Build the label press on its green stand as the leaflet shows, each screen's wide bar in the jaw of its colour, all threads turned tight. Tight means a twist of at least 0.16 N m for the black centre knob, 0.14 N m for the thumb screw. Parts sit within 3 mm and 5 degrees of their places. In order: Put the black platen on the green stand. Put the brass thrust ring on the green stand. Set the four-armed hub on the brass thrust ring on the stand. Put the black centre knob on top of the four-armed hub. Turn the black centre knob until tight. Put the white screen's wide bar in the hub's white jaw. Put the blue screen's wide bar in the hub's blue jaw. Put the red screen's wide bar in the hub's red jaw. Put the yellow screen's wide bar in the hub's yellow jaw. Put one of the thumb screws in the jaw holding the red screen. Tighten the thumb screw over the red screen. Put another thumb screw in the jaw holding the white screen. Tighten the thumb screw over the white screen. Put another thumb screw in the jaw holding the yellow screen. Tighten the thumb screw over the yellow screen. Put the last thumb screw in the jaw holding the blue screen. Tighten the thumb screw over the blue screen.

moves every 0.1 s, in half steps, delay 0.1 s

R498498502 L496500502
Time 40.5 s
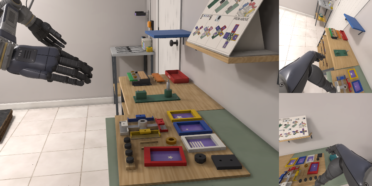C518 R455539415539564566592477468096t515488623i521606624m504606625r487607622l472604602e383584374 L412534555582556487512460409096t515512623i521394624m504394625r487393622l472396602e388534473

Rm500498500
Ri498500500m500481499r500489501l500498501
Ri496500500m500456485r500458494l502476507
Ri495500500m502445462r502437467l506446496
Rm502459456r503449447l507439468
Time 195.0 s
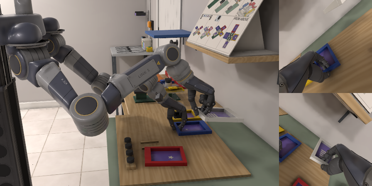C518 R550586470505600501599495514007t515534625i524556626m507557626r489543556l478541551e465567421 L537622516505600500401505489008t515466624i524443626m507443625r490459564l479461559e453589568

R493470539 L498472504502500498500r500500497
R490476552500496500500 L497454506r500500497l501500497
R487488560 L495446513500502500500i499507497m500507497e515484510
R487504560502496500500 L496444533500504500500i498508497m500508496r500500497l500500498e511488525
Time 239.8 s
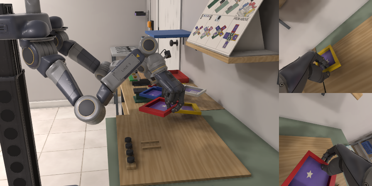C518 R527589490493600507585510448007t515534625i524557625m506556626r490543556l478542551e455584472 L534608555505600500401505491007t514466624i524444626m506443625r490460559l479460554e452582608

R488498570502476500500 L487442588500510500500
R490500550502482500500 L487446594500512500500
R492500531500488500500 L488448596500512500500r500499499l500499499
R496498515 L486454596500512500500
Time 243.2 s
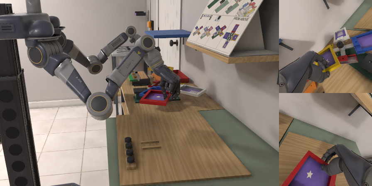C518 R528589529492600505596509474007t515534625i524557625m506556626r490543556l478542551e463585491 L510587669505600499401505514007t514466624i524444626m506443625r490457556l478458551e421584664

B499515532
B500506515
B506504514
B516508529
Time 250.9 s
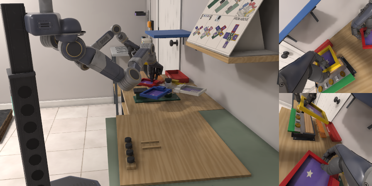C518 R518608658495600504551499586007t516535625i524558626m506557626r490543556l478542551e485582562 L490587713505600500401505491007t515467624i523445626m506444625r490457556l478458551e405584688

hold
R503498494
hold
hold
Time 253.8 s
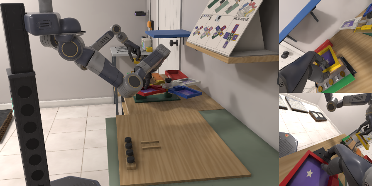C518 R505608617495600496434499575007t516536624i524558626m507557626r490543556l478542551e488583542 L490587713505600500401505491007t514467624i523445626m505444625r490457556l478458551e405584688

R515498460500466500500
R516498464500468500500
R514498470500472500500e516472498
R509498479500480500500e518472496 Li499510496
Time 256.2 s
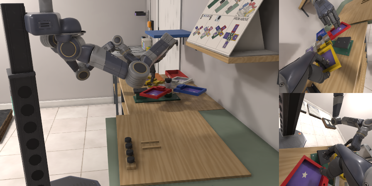C518 R509594608506600506420501560033t515523625i524571626m506571625r490541564l479539558e494571531 L489602663504600497414505550007t514467624i525446626m505444625r490457556l478458551e404597674

R490492497524516479500
R489494495524516479500r500499501 Lt503487497i497510496
R489494495524516479500
R490494497524516479500e465538462
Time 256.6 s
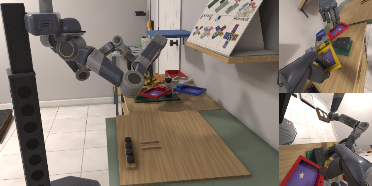C518 R507592608523595522428501569033t515523625i524571626m507571625r490540566l479539559e487579522 L489602663505600497414506551007t514467625i524446625m505444625r490457556l478458551e404597674

R490494497526516479500
R490494497526516481500
R492494497522514481500
R492496497518512484500
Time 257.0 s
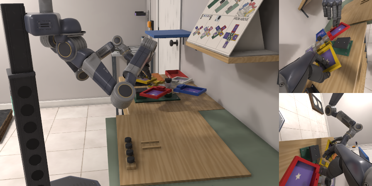C518 R506590608540585534437498577033t515523625i524571626m507571625r490540566l479539559e478589516 L489602663505600497414506551007t514467625i524446625m505444625r490457556l478458551e404597674

R492496499513508488500 L498498500
R494496501509506493500 Lt502486496m501506497
hold
hold
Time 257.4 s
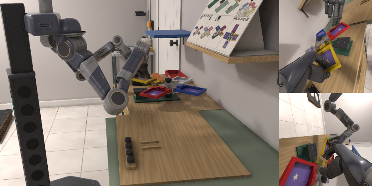C518 R506590608547580538440496580033t515523625i524571626m507571625r490540566l479539559e472593515 L489602663505600497414506551007t514467625i524446625m507444625r490457556l478458551e404597674

R498500498
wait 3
R498500500
R496500502 L496498500
hold
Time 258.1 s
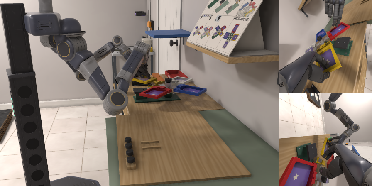C518 R506590608546580538440496580033t515523625i524571626m507571625r490540566l479539559e472593515 L489602663505600497414506551007t514467625i524446625m507444625r490457556l478458551e404597674

L498498500t503485496m499506498
hold
hold
L502502498
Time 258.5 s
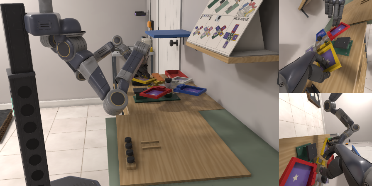C518 R506590608546580538440496580033t515523625i524571626m507571625r490540566l479539559e472593515 L489602664505600497414506551007t514467625i524446625m507444626r490457556l478458551e404597674

L508504497502498500500
L511506493504498500500
L515508490504498498500
L513510490
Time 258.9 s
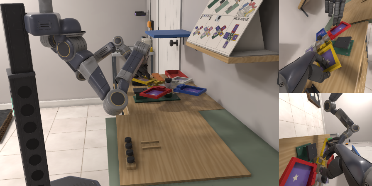C518 R506590608546580538440496580033t515523625i524571626m507571625r490540566l479539559e472593515 L491603663505600499413505550007t515467625i524446625m507444626r490457556l478458551e405597673

L509510493
L503512496
L498516498
L496514500
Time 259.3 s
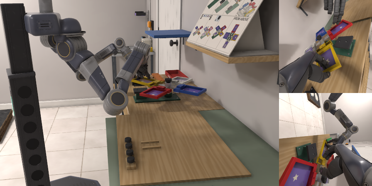C518 R506590608546580538440496580033t515523625i524571626m507571625r490540566l479539559e472593515 L493606661505600499413505549007t515467625i524446625m507444625r490457556l478458551e405598672

L498510500
hold
L498500500
hold
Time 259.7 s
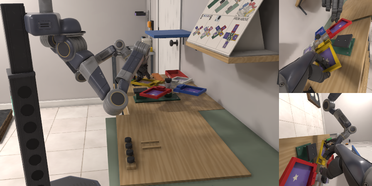C518 R506590608546580538440496580033t515523625i524571626m507571625r490540566l479539559e472593515 L493608662506600499413505549007t515468625i524446625m507444625r490457556l478458551e404599671

Lt504485495i497509496m499506497
hold
L502498498
L505498493
L507500493
L507500493
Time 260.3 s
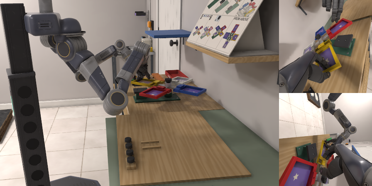C518 R506590608546580538440496580033t515523625i524571626m507571625r490540566l479539559e472593515 L494608661506600499413505549007t515468625i523447625m506445625r490457556l478458551e405598671

L507498493500498500500
L507498493
L507498493
L507498493
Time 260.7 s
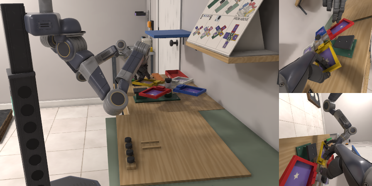C518 R506590608546580538440496580033t515523625i524571626m507571625r490540566l479539559e472593515 L496608660505600499413505549007t515468625i523447625m506445625r490457556l478458551e407598671

L507498493
L507500493
L507500493i499508497
L503498494
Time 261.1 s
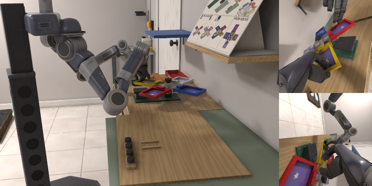C518 R506590608546580538440496580033t515523625i524571626m507571625r490540566l479539559e472593515 L498608658505600499413505549007t515468625i523447625m506445625r490457556l478458551e408597671

L502498496
R500500498
R500500498
hold
L502498496i498506497m500504498
hold
L503498494
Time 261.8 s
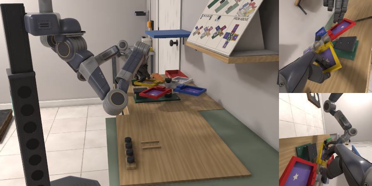C518 R506590608546580538440496580033t515523625i524571626m507571625r490540566l479539559e472593515 L499608658505600499413505549008t515469625i523448624m506445624r490457556l478458551e408597671

L505496493
hold
Lt504482495i499504499m500502499
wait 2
Lt503481495
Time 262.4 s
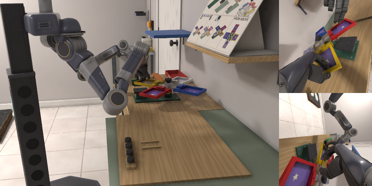C518 R506590608546580538440496580033t515523625i524571626m507571625r490540566l479539559e472593515 L499608658505600499413505549008t515470625i523449625m506446624r490457556l478458551e409597671

Le494490519
L503498494e488480538
Le487474544
L503498494498500498500e487470544
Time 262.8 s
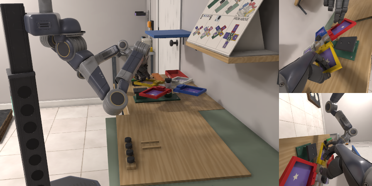C518 R506590608546580538440496580033t515523625i524571626m507571625r490540566l479539559e472593515 L499608658505600500413505549008t514470625i523449625m506446624r490457556l478458551e407593677

Le487466544
Le489462544
Le491458543
Le494462537
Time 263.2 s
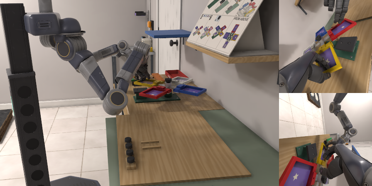C518 R506590608546580538440496580033t515523625i524571626m507571625r490540566l479539559e472593515 L499608658505600499413505549008t514471625i523449624m506446624r490457556l478458551e404585687

hold
L501498494i499503499
Lt504480494
hold
hold
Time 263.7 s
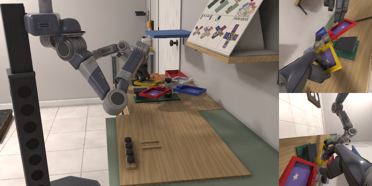C518 R506590608546580538440496580033t515523625i524571626m507571625r490540566l479539559e472593515 L499608658506600499413505549008t514470625i523448625m506446624r490457556l478458551e403583689

R507500491500502498500
R516500480500504498500 Lt503485496i500502499m500501500
R530498464498506498500 Lt501495499i500501500
R543498452498510498500 Lt500501500i500499500m500499500
R555498441498514496500e493490475 Lt500502500i500498500m500498500
